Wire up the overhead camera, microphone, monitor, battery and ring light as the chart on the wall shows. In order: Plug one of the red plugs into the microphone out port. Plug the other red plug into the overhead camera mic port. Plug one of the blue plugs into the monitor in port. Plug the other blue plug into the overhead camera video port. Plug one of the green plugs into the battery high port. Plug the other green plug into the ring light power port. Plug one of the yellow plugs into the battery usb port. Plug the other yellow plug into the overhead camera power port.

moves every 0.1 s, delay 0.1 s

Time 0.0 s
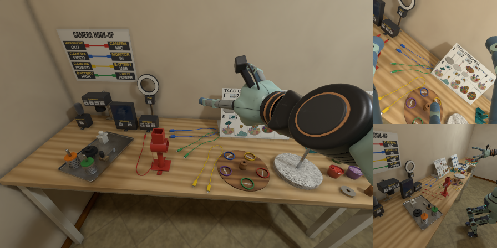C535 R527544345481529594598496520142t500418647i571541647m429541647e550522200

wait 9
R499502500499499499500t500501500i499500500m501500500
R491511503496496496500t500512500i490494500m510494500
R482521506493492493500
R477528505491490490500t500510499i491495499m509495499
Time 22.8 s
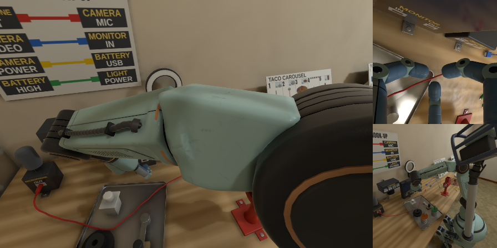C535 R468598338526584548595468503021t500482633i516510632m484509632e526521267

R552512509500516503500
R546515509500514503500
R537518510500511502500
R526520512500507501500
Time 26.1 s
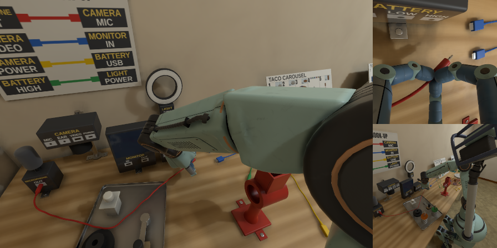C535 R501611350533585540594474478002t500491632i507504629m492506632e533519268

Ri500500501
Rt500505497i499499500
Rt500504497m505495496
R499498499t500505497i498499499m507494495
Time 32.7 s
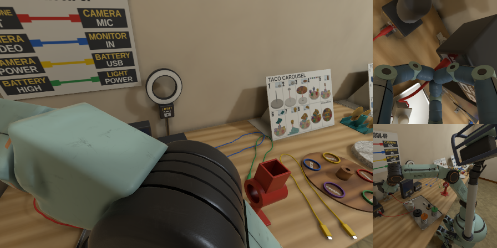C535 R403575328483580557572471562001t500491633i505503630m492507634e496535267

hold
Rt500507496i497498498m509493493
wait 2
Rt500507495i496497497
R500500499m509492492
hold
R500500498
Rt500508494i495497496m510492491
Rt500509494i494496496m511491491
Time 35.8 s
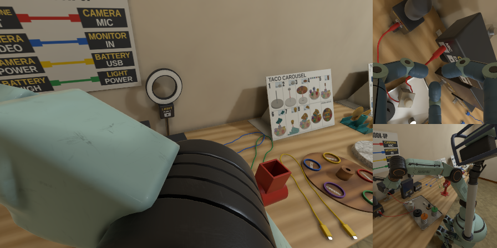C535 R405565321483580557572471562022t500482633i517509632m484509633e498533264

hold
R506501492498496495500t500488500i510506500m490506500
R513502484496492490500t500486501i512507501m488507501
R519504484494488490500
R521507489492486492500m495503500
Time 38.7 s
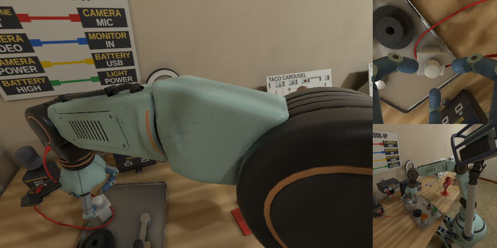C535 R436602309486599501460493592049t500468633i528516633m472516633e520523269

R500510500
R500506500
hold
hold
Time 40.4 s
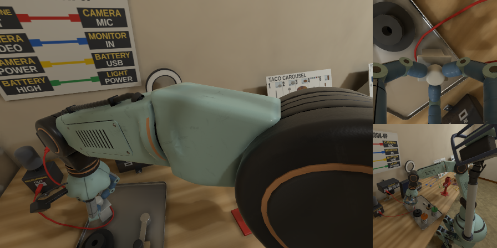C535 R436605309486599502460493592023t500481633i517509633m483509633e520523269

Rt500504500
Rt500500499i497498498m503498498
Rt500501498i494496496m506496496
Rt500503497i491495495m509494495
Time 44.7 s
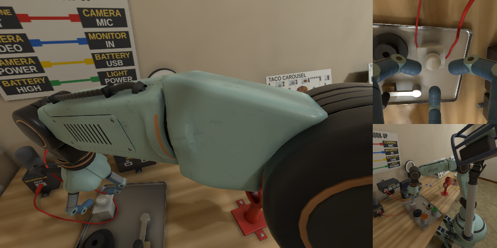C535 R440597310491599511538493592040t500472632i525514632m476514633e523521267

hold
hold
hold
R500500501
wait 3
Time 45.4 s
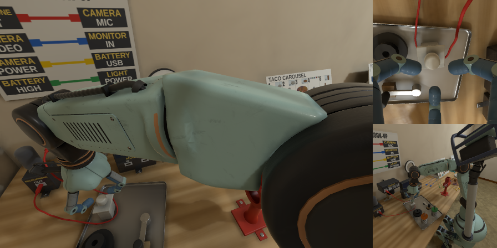C535 R440597311491599511538493592040t500472632i525514632m476514633e523522267

R510496507498496497500t500506500i491495500m505498500
R521493515496492494500
R531495523493488494500i495498500m504497500
R536499527492486495500t500503501i497499500m504497500
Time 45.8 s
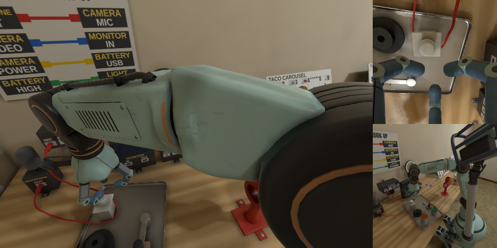C535 R448595316497600504528497596028t500477632i517510633m480512633e524522269

R540500529492484497500t500502500m504497500
R540499529492484500500t500503500
R540499528492484501500t500500499i498498499m502499499
R539500526493484502500t500503498i495497497m505498497
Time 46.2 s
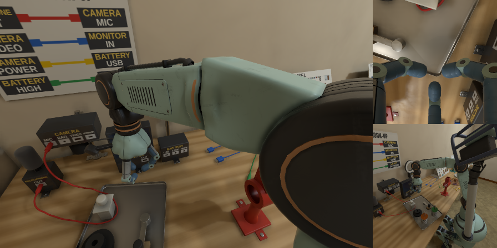C535 R463595327498600493507507599023t500480633i516509633m484509633e526522272

R538501526493484504500t500501500i499499499m502499499
R537501526494485506500t500502500i497499499m503498499
R537502527496484507500t500500502i502502502m498501502
R537504526497484508500t500500501
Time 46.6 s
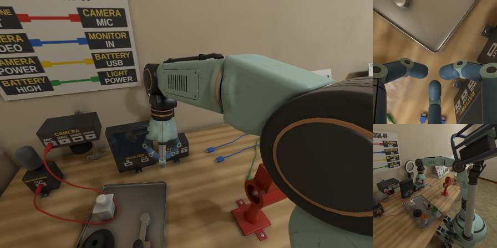C535 R480595338493598482483516597017t500482632i513508631m487508631e530523276

R537505526498485509500
R538506527498485510500
R539507526499485510500i501500500
R540508524499486511500
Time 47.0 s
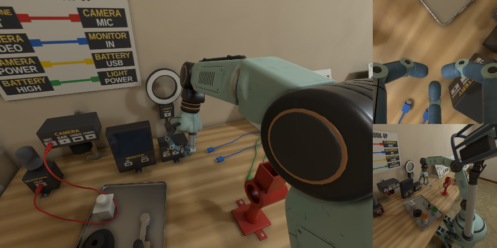C535 R498597350482595475456515588020t500481633i515509633m484509633e534526284

R540509521499487512500
R541510520500488512500
R542510519501488513500
R542510517501488513500
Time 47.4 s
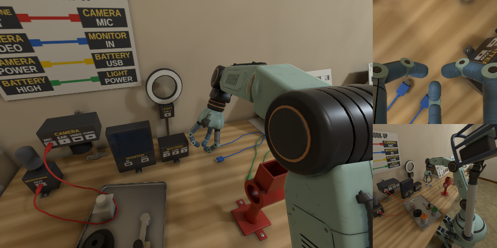C535 R516601359469590471438504578021t500481633i516509633m484509633e540531292

R541509515502489513500
R541509513504490514500
R540510511506491514500
R535511510507492513500
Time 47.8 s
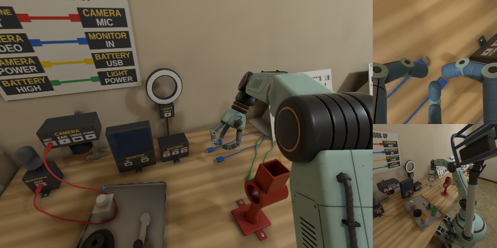C535 R533605365455584470428486568021t500481633i516509633m484509633e549537300

R520515508508495509500
R507517505508497505500
R500511502506499501500
hold
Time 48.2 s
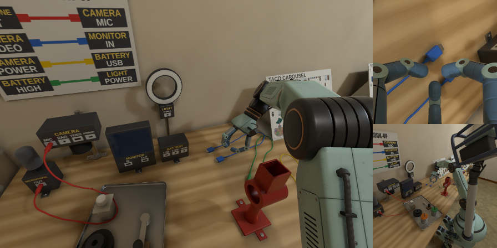C535 R538611368449583476426472561021t500481633i516509633m484509633e552538301

hold
R495515495500499500500
R490528490
R489528491500499500500
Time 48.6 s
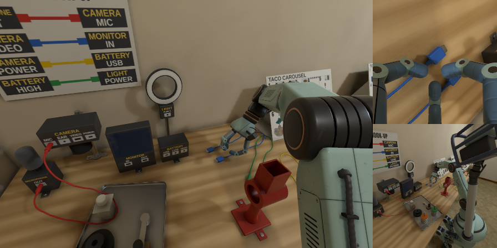C535 R537615366449583476426472561021t500481633i516509633m484509633e552537301

R492520494
R496510497
R498505499
hold
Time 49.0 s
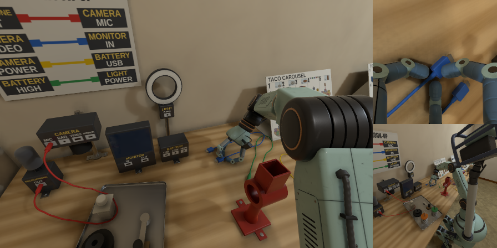C535 R534621364450583476425472560020t500483632i516509633m485510633e550537301

Rm499499500
Rt500504501i496497500m504497500
R498503499
R498502499t500504501i495497500
Rt500504500i495498500m504497500
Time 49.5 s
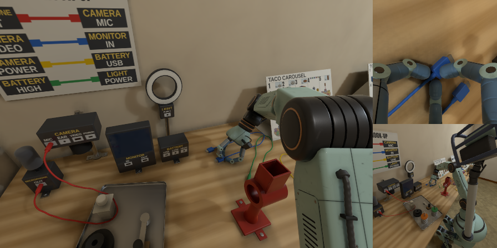C535 R534621364450583476425473560014t500485632i513507633m488508633e550537301

Rt500501500i498499499m501498499
Rt500503497i495497496m505496496
hold
hold
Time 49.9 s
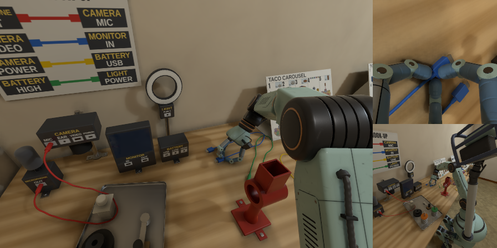C535 R534621364450583476425472560009t500487632i511506631m489507632e550537300

R499501500t500501499i497499499
R499497500m503498498
R499493500i498500500
R500487500t500502499i498499499m503498498
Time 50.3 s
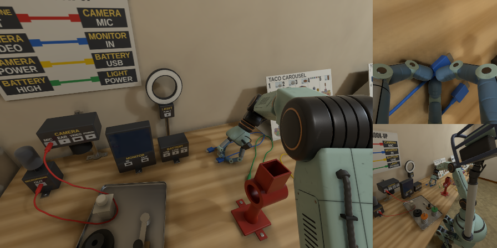C535 R534621364450583476425472560006t500488631i509505630m491506631e550537300

R500482500t500503499i497499499
R500476500i498499499m502498499
R500474500i499499500
R500483500m503497499
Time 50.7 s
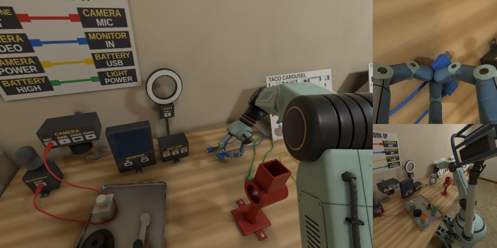C535 R534612364450583476425472560003t500489631i506504629m492506631e550534297

hold
Rt500503499i499500500
hold
hold
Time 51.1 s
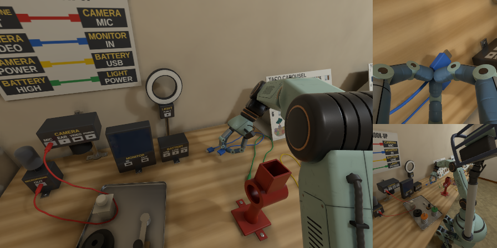C535 R534609364450583476425472560003t500489631i507503630m492506632e550534297

R500486504499503498500t500504499i497498499m504496497
R496472507499506496500t500505498i496498498m506496496
R483471504499510493500t500505497i496498497m507495495
R470477501497513491500t500505497i495497498
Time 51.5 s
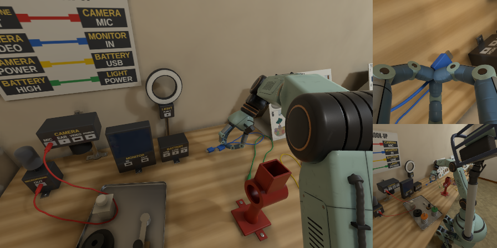C535 R533603366451584477427475564002t500490632i506503630m492506632e549534296

R463479498497515490500
R463481496498515490500
R462480494499516491500t500506496i495497497
R461480492499517492500m508494494
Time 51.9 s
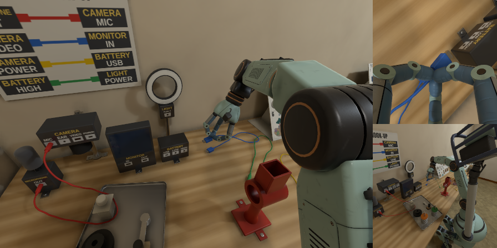C535 R519594365460590483439487579001t500490633i505503630m492506633e543529289

R462481490500517494500
R464482489501517495500
R465483487501518495500
R466485486501518495500
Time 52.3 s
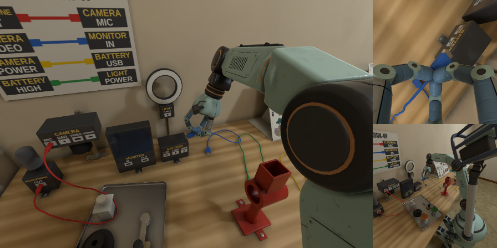C535 R503586362466594493460493592001t500490633i505503630m492506633e538524281

R468488484501518496500
R469490482502518497500
R471492481502518497500
R472494480502518497500
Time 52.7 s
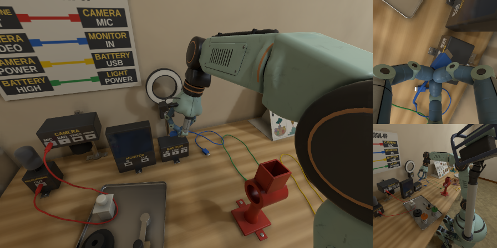C535 R487580354473596504489492599001t500490633i505503630m492506633e537519270

R473497478503518498500
R473499476504518499500
R474501475505518500500
R474504475505518500500
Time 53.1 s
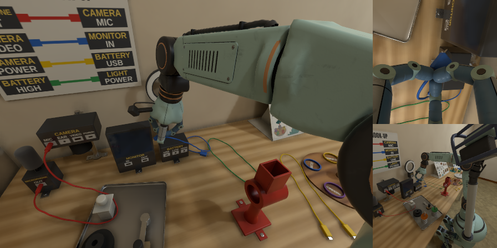C535 R475579345479596516516487598001t500490633i505503630m492506633e539517263

R476506476506517501500t500507496i494497496m508494493
R478507480507517503500i495497497m508494494
R480509482507517504500
R481511484507516504500
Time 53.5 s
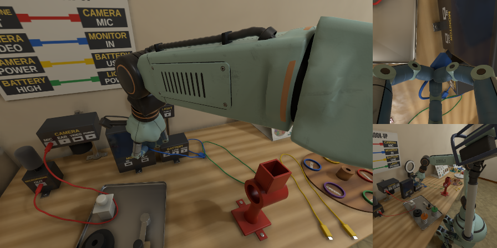C535 R466581336483594529538479590001t500490633i505503631m492506633e541516260

R482512487508515504500
R483514490509515505500
R483517493509514506500
R482519494509513507500
